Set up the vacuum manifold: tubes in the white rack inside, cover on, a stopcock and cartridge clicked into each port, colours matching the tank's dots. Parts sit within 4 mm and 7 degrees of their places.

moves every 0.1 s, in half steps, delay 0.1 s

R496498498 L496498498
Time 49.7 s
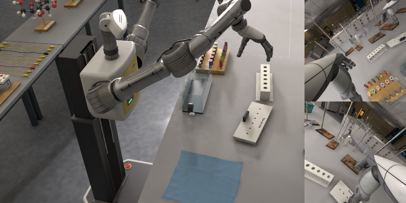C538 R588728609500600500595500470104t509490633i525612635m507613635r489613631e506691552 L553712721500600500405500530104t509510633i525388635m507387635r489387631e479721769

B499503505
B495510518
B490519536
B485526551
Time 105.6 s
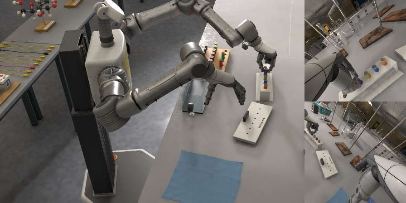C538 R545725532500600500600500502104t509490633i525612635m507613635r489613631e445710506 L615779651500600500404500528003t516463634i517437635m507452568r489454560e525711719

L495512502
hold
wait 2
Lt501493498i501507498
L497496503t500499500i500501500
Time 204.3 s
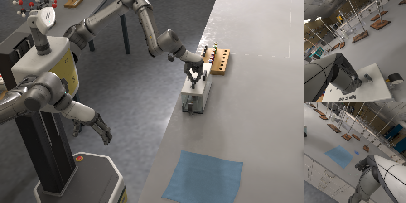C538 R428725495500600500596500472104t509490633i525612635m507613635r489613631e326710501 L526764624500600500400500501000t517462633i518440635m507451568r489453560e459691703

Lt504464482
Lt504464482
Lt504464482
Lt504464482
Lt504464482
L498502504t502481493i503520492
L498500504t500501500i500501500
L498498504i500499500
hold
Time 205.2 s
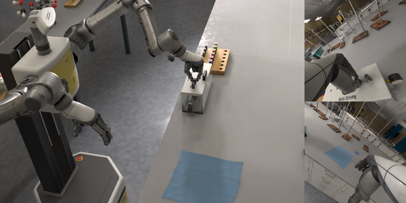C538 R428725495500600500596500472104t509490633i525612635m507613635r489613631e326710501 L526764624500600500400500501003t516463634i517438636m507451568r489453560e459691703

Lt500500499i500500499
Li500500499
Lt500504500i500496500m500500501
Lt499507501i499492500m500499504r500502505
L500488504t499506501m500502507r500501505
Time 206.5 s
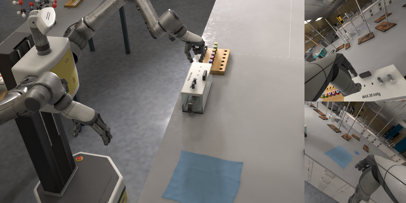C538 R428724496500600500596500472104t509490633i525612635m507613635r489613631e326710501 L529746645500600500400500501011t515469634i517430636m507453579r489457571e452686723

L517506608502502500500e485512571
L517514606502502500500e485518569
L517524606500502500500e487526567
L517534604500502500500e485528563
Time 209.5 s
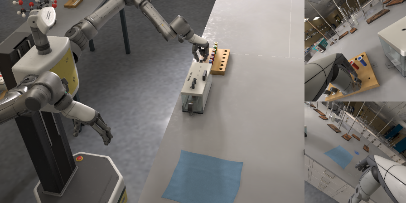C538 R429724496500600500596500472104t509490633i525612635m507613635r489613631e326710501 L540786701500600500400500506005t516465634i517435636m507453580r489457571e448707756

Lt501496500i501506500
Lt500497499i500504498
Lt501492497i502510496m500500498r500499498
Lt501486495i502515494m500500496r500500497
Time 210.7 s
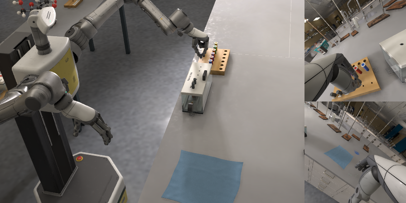C538 R428724496500600500596500472104t509490633i525612635m507613635r489613631e326710501 L540771698500600500400500505000t517461634i518439635m507453572r489455563e445700754

L487414434t504464482m500500497e509462457
L486422424t504464482m500499497r500499499e511464449
L483432414500498500500t504464482r500499499e516466441
L481442408t504464482e517466435
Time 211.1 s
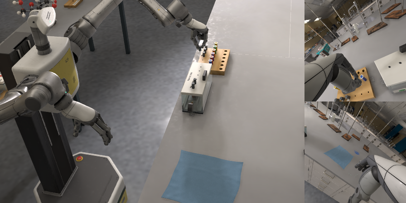C538 R429725496500600500596500472104t509490633i525612635m507613635r489613631e326710501 L537754683500600500400500505000t517461634i518439635m507452568r489454561e446692745

L480454403500498500500t504464482
L480462399500498500500t504464482
L481472397500496500500t505464482
L479486395t505464482e519482414
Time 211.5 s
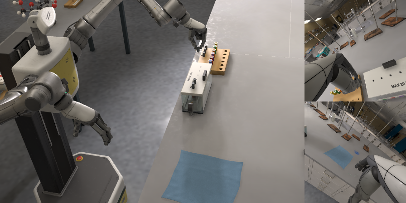C538 R428724495500600500596500472104t509490633i525612635m507613635r489613631e326710501 L533744662500600500400500503000t517461634i518439635m507452568r489454560e450686730

L479504395500498500500t505464482e519488412
L480520401t505464482e521498416
L484542418t505464482
L488560440t505464482
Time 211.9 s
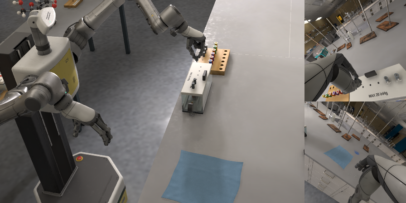C538 R428725495500600500596500472104t509490633i525612635m507613635r489613631e326710501 L529746639500600500400500501000t517461634i518439635m507452568r489454560e454685713

L491560469t505464482
L495546489498498500500t505464482
L498524502t505464482
Lt505464482
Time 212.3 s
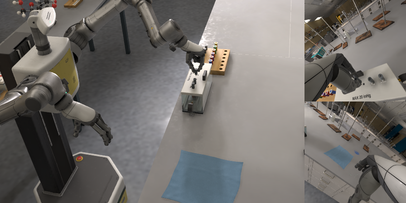C538 R429725495500600500596500472104t509490633i525612635m507613635r489613631e326710501 L528757633500600500400500500000t517461634i518439635m507452568r489454560e457688710

Lt505464482
L498498502t505464482
Lt505464482
Lt505464482
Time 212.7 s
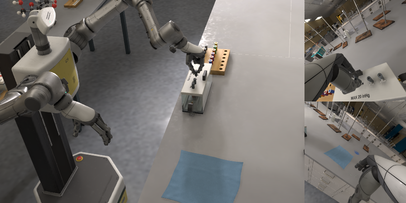C538 R428725495500600500596500472104t509490633i525612635m507613635r489613631e326710501 L528758632500600500400500500000t517461634i518439635m507452568r489454560e457689710

Lt505464482
Lt505464482
Lt505464482
Lt505464482
L498498504t505464482
Lt505464482
Lt505464482
Lt505464482
Lt505464482
Lt505464482
L500502504t505464482
L500508504t505464482
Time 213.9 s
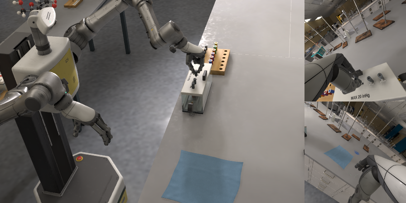C538 R428725495500600500596500472104t509490633i525612635m507613635r489613631e326710501 L528758633500600500400500500000t517461634i518439635m507452568r489454560e457689710

L500512504t505464482
L500512502t505464482
L500512502t505464482
L498510502t505464482
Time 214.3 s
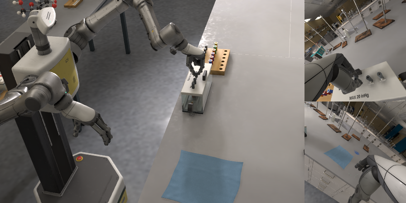C538 R429725495500600500596500472104t509490633i525612635m507613635r489613631e326710501 L528761633500600500400500500000t517461634i518439635m507452568r489454560e458690710

L498508504t505464482
L496510504t505464482
L496510504t505464482e501500492
L498510504t505465483i507536480
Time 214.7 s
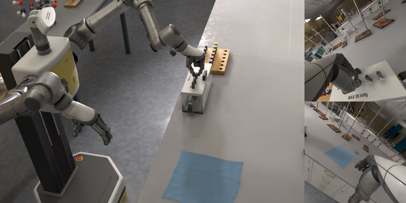C538 R428724495500600500596500472104t509490633i525612635m507613635r489613631e326710501 L528762633500600500400500500000t517461633i518438635m507452568r489454560e458691710

Lt505465483
Lt505465483
Lt505465482
Lt505465482
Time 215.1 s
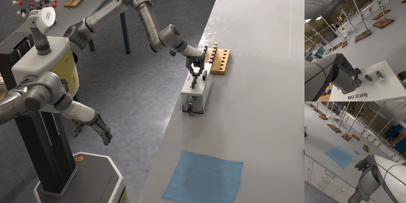C538 R428725495500600500596500472104t509490633i525612635m507613635r489613631e326710501 L528762632500600500400500500000t517461633i517439635m507452568r489454560e458690710

Lt505465482
L498512504t505465483
L498518504t505465483
L498522504t505465483
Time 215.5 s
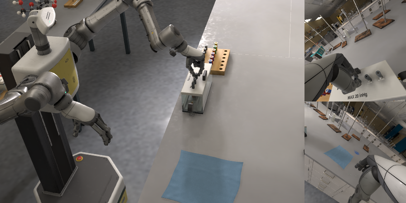C538 R428724495500600500596500472104t509490633i525612635m507613635r489613631e326710501 L528763632500600499400500500000t517461633i517438635m507452568r489454560e458690710

L497524506t505465483
L499526506t505465483
Lt504465482
L498514504t504465483
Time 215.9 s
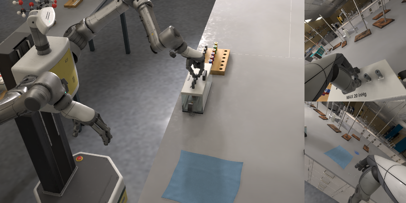C538 R428724496500600500596500472104t509490633i525612635m507613635r489613631e326710501 L528764633501600499400501500000t517461633i517438635m507452568r489454560e459691710

L498508504t504465483
L498504504t504465483
Lt504465483
Lt504465482
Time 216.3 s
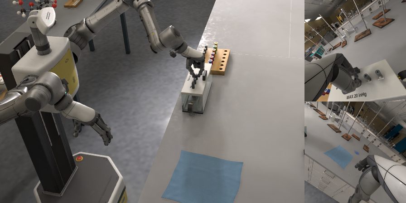C538 R429725495500600500596500472104t509490633i525612635m507613635r489613631e326710501 L528764633500600500400500500000t517461633i517438635m507452568r489454560e458691710

Lt504465482
Lt504465483
Lt504465483
Lt504465483
L498504504t502481493i504520492
L498500504t500500499i500501500
Lt500501500i499500500
Li497499500
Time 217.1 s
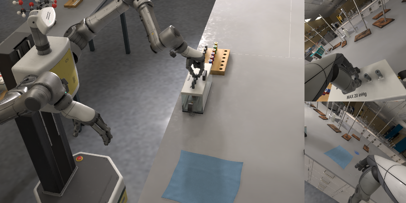C538 R428724495500600500596500472104t509490633i525612635m507613635r489613631e326710501 L528764633500600500400500500002t517462633i519437636m507452568r489454560e458691710

Lt500501500i499500499
L498498504i500500499
Lt499504500i499496499m500500501r500500501
Lt499505500i499494499m500500502r500502505
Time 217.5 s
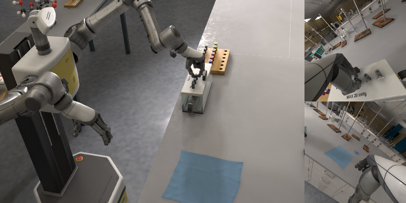C538 R428724495500600500596500472104t509490633i525612635m507613635r489613631e326710501 L528764633500600500400500500005t516464633i517435635m507452568r489454560e458691710

L500486504t499505501i499494500m500501508r500501506
L499466506i499497501m500501505r500501506
L502444522m500503505r500501506
L505430547m500501504r500501505e481476530
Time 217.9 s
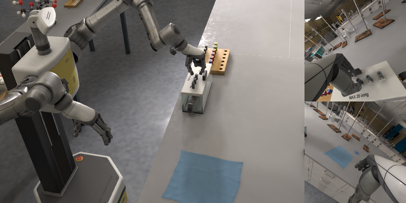C538 R429725495500600500596500472104t509490633i525612635m507613635r489613631e326710501 L528758634500600500400500500012t515469634i516429636m507453574r489456568e457689712

L512432574500502500500m500501504e477478548
L518448598e477488564
L521468611500502500500m500499502
L520484615
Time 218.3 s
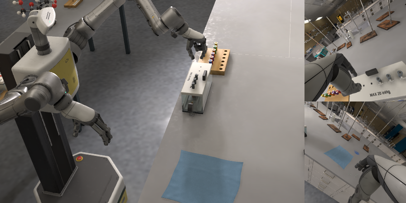C538 R428724496500600500596500472104t509490633i525612635m507613635r489613631e326710501 L532747653500600500400500501011t515469634i516429636m507454578r489456571e451686726

L520496615502502500500m500499502
L520504615e481518566
L520512613500502500500e481520564
L520520613e481524562
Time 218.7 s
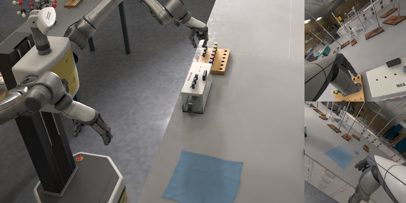C538 R428724495500600500596500472104t509490633i525612635m507613635r489613631e326710501 L537748677500600500400500503012t515469634i516429636m507454580r489456571e447690742

L520530613500502500500e484528557
L521540611e484532553
L519548605500502498500e487534547
L518556600
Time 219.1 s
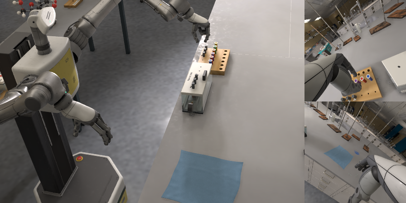C538 R429724496500600500596500472104t509490633i525612635m507613635r489613631e326710501 L541756700500600500400500505012t515469634i516429636m507454580r489456571e443696754

L515568590
L514580580500500500500
L509588563
L506590541e511532507
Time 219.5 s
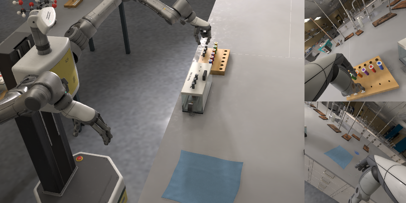C538 R429724496500600500596500472104t509490633i525612635m507613635r489613631e326710501 L545772716500600500400500505012t515469634i516429636m507454580r489456571e442704761

L502578522e514524499
L499554510
L498530504
L498512500
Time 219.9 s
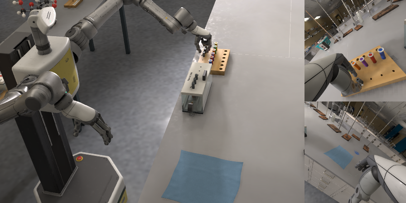C538 R429724496500600500596500472104t509490633i525612635m507613635r489613631e326710501 L545785720500600500400500505012t515469634i516429636m507454580r489456571e444708761

hold
L498498500500502500500
hold
hold
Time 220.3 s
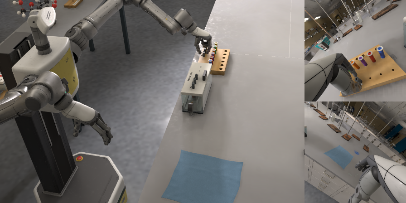C538 R429724496500600500596500472104t509490633i525612635m507613635r489613631e326710501 L545786719500600500400500506012t515469634i516429636m507454580r489456571e444709761

hold
hold
hold
L498498500
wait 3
L498500500t501496500i501506500
L496502500t501495500i501507500
Lt501495500i501507500
Lt501495500i501507500
